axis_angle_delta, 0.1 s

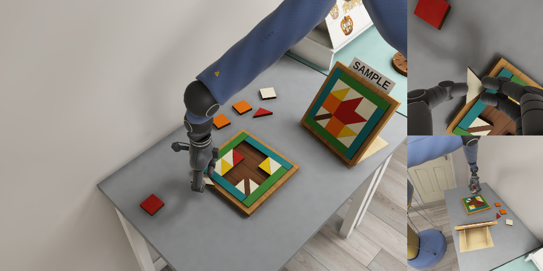R 763 14 53, 1 0 -100, 54 -84 0, 21, tips 0 -23 159, 15 20 160, -15 20 160. Base. Camera 203 461 1045, 52 -43 -74, -68 -73 -6

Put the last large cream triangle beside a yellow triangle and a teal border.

position: -1.2 -4.4 0.4; rotation: -0.02 0.04 -1.00 16.5; gripper: 0.6; thumb: 0.0 0.4 -0.1; index: 0.0 -0.3 -0.1; middle: 0.0 -0.3 -0.1
base: 0.0 0.0 0.0
